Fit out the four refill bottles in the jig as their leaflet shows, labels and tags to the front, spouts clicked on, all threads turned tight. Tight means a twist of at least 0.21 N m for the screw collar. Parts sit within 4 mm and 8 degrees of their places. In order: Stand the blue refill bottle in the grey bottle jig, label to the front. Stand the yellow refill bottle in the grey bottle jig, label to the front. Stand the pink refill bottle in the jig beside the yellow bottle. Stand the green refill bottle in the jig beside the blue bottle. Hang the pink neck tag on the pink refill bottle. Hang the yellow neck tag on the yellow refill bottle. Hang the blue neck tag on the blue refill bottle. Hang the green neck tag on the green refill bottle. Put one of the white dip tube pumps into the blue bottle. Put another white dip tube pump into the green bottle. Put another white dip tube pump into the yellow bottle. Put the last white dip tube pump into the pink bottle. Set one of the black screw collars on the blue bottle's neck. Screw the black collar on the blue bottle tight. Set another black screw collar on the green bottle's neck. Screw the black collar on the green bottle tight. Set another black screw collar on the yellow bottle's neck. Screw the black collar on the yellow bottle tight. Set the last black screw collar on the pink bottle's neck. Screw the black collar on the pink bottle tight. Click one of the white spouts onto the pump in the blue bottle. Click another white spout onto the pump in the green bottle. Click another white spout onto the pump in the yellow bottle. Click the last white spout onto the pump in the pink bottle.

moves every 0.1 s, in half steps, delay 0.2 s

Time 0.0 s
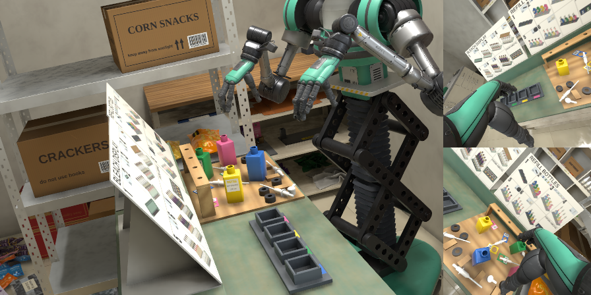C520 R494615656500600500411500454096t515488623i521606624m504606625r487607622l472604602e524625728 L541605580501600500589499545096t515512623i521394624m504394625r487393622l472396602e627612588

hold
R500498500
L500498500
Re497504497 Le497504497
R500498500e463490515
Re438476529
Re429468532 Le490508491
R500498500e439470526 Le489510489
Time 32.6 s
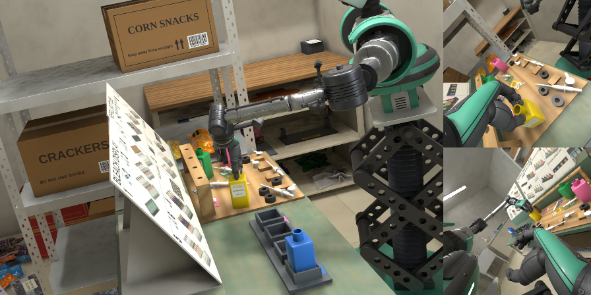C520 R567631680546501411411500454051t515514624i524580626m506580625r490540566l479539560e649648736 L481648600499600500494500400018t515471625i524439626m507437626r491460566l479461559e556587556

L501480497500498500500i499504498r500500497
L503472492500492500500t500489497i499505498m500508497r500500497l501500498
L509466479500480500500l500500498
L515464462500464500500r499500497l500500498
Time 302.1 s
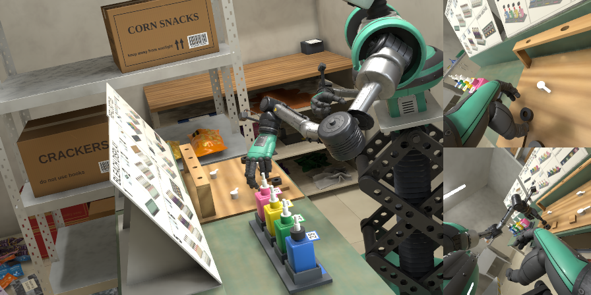C520 R568631666546501411411500454051t515514624i524580626m506580625r490540566l479539560e651648722 L497662611499600498555502584058t515490624i523417625m506417626r490460566l478461560e551618558

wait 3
L501500502
hold
L501500502
hold
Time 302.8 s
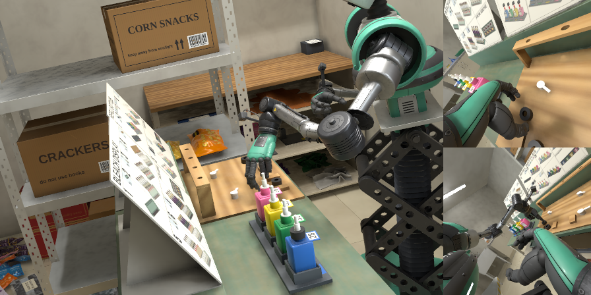C520 R568631666546501411411500454051t515514624i524580626m506580625r490540566l479539560e651648722 L497662611500600498555502584058t515490624i523417625m506417626r490460566l478461560e551618558

hold
L501500502500508500500
L501500502500520500500
L502500499500536500500
L502500499500550500500
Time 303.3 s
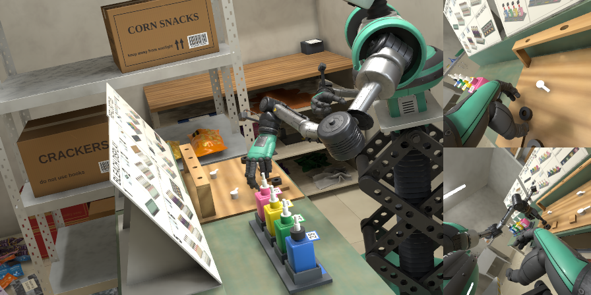C520 R568631666546501411411500454051t515514624i524580626m506580625r490540566l479539560e651648722 L497662612500600498556502583058t515490624i523417625m506417626r490460566l478461560e551618558

L502500499500564500500
L503500501501574497500
L504500500501580497500
L504500500502580499500
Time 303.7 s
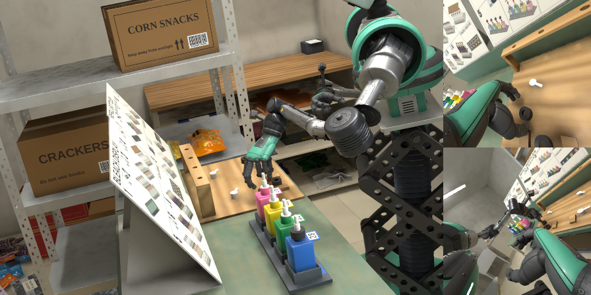C520 R568631666546501411411500454051t515514624i524580626m506580625r490540566l479539560e651648722 L497663612500600498584501555058t515490624i523417625m506417626r490460566l478461560e558611548

L504500500501580502500
L504500499500578500500
L502500499502572499500
L499498498502562499500
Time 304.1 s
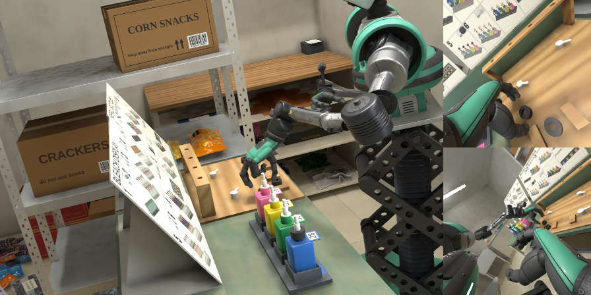C520 R568631666546501411411500454051t515514624i524580626m506580625r490540566l479539560e651648722 L498663612500600498600500509058t515490624i523417625m506417626r490460566l478461560e565603541

L500500500503546501500
L500498500503530501500
hold
L500498500500504500500
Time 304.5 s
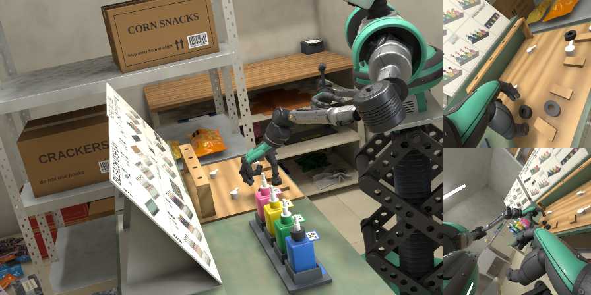C520 R568631666546501411411500454051t515514624i524580626m506580625r490540566l479539560e651648722 L498663612500600498593499464058t515490624i523417625m506417626r490460566l478461560e571595536

L500500500
hold
hold
L500518500t500494501i500505500m500505500
L500536500
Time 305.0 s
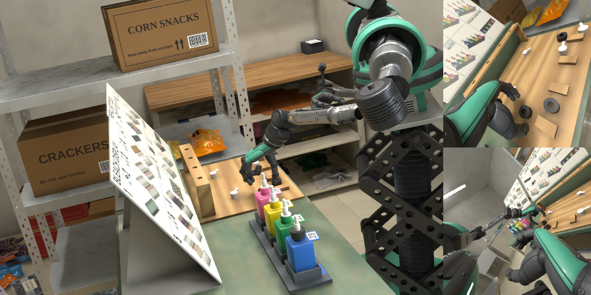C520 R568631666546501411411500454051t515514624i524580626m506580625r490540566l479539560e651648722 L498663611500600498592499460058t515490624i523417625m506417626r490460566l478461560e571595536

L500542500t500495500i500505500m500506500
L500534500t500496500i500505500m500506500
L500520500t500496500i500505500m500506500
Lt500496500i500505500m500506500
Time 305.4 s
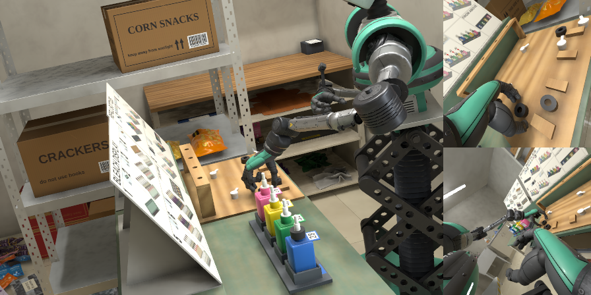C520 R568631666546501411411500454051t515514624i524580626m506580625r490540566l479539560e651648722 L498670611500600498592499461046t515484625i523423625m506423626r490460566l478461560e570598537

L500500500t500496500i500505500m500506500
Lt500495500i500505500m500506500
Lt500495500i500505500m500506500
Lt500495500i500505500m500506500
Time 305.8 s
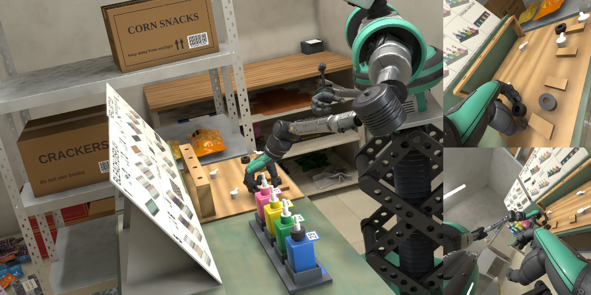C520 R568631666546501411411500454051t515514624i524580626m506580625r490540566l479539560e651648722 L498671611500600498592499461035t515480625i523428625m506430626r490460566l478461560e570598537

Lt500498500i500505500m500503500
Lt499500500i500505500m500501499
Li500506500
Lt500492498i500502499m500504498
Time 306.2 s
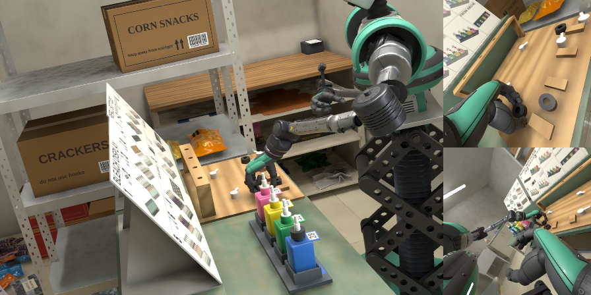C520 R568631666546501411411500454051t515514624i524580626m506580625r490540566l479539560e651648722 L498671611500600498592500461028t515477625i523434626m506434626r490460566l478461560e570598537

Lt501486497i500502499m500507498r500500497l501500498
Lt502488498m500506499
Lt501489498i499504499r500500497l501500497
Lm499507498r500500497e506512500
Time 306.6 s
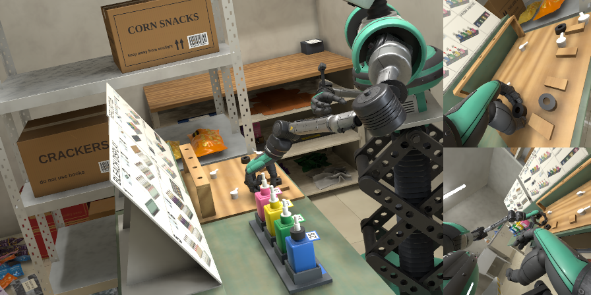C520 R568631666546501411411500454051t515514624i524580626m506580625r490540566l479539560e651648722 L498671611500600498592499461026t515476624i524435626m507434626r490460565l479461559e570598537

Lr500500497l501500498e511520500
Lr500500497l500500498e513524501
Le513524501
Lr500499497l500500498e515526500
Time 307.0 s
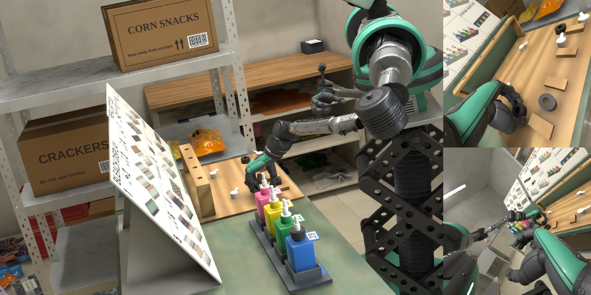C520 R568631666546501411411500454051t515514624i524580626m506580625r490540566l479539560e651648722 L498671611500600498592499461026t515476625i523435626m506435626r490460561l479460556e571600537

Le514530503
L498498501r500499498l500499498e517536506
Le520538507
Lr500499498l500499498e521542509
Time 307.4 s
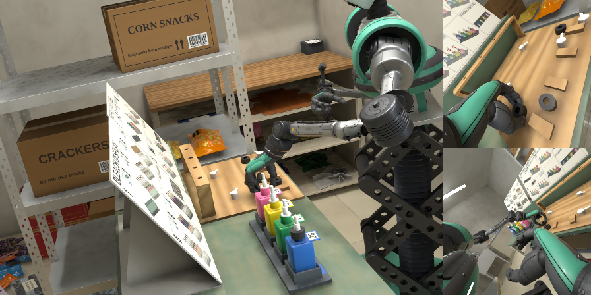C520 R568631666546501411411500454051t515514624i524580626m506580625r490540566l479539560e651648722 L498671612500600498592499460026t515476625i523435626m506435626r490459558l479460554e574605538

L501494497501498502500
L502486493500494500500e511508500
L501468480498480501500r499498499l500499499e508486493
L503456469500466500500e507468486
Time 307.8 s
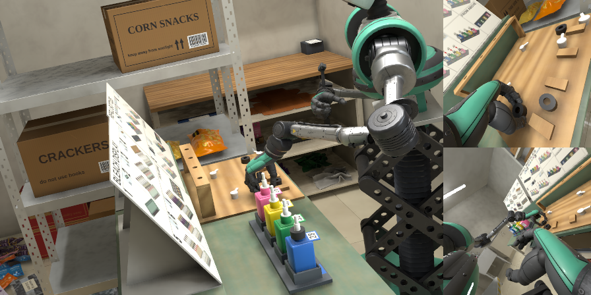C520 R568631666546501411411500454051t515514624i524580626m506580625r490540566l479539560e651648722 L498671611500600499592500461026t515476625i523435626m506435626r490459556l478459551e577612539

L505438448500446500500
L508426432500430500500t501487497i499505498m500508497
L508420422499418498500t501486497i499506498
L506418416499414498500
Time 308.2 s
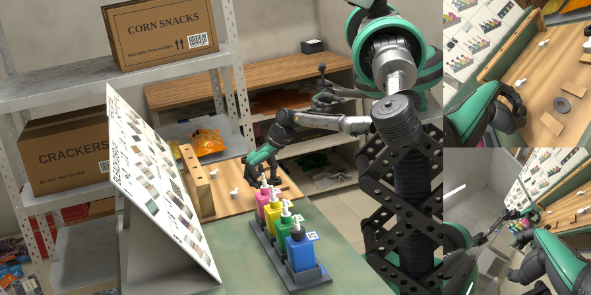C520 R568631666546501411411500454051t515514624i524580626m506580625r490540566l479539560e651647722 L499660603500600499599500489026t515476625i523435626m506435626r490457556l478458551e579606537

L507416413499412498500t501485497m500508497
L509416413499410498500
L512416411499410498500e489462500
L511416408499410498500e489440500
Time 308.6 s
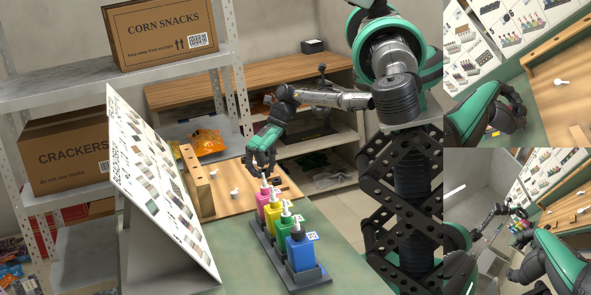C520 R568631666546501411411500454051t515514624i524580626m506580625r490540566l479539560e651647722 L500644587500600499589500547026t515476625i523435625m506435626r490457556l478458551e579592534

L512428405499410498500e492438501
L510440401499410498500e494448500
L511464397499414498500
L510482395499418498500
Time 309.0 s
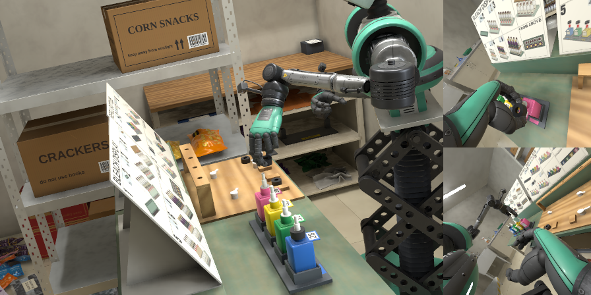C520 R568631666546501411411500454051t515514624i524580626m506580625r490540566l479539560e651648722 L503627567500600501538500593026t516476625i523435625m506435626r490457556l478458551e577582534

L512496394499420498500e500474504
L512504390499418498500e501440504
L515508385497416499500e499416509
L517514386499416498500e490418517
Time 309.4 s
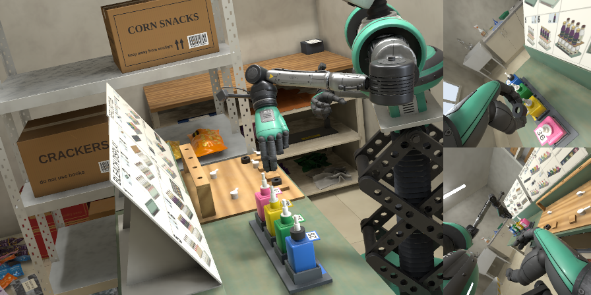C520 R568631666546501411411500454051t515514624i524580626m506580625r490540566l479539560e651648722 L505625549500600501489499599026t516476625i523435625m506435626r490457556l478458551e577582534

L513514396499424498500e479426523
L508514417500438500500e475440525
L507516441498458501500e474460521
L505516468498476501500e482480514
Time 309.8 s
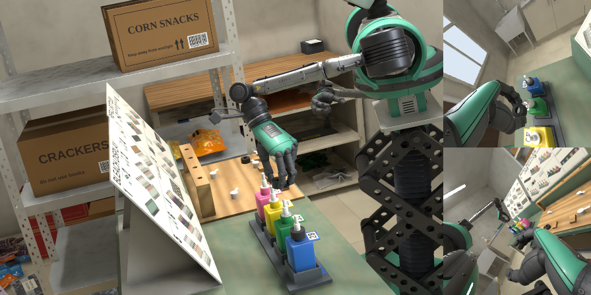C520 R568631666546501411411500454051t515514624i524580626m506580625r490540566l479539560e651647722 L508628527500600501438499579026t516476625i523435625m506435626r490457556l478458551e575566536

L503510486500488500500t500488497i500504499e488492507
L500506496t500490498i500503499m500507497
hold
hold
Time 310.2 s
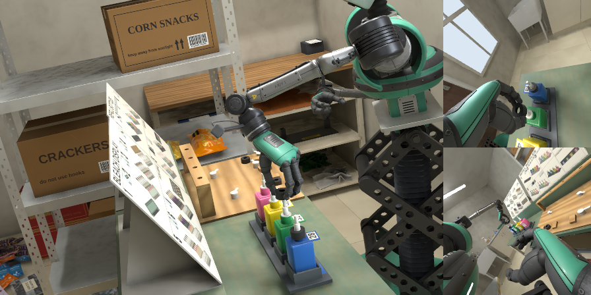C520 R568631666546501411411500454051t515514624i524580626m506580625r490540566l479539560e651647722 L509631521500600501426499568026t515476625i523435625m506435626r490457556l478458551e571560539

hold
L501502502501500497500
L503508501502500495500t501485496i499505499m500509496
L502520499504500494500t501482496i499506499m500510496
